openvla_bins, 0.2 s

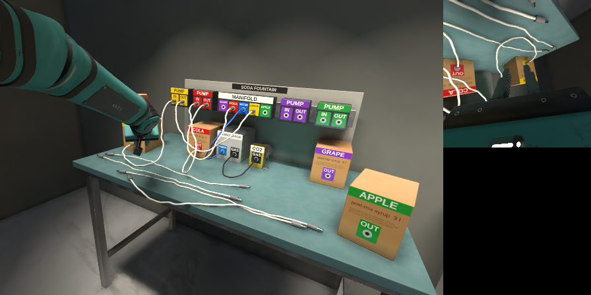R -314 -18 871, -32 36 88, -93 7 -37, 26. Base. Camera 1198, 6 -95 -31

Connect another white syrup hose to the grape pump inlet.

115 158 118 130 107 122 61 128 128 128
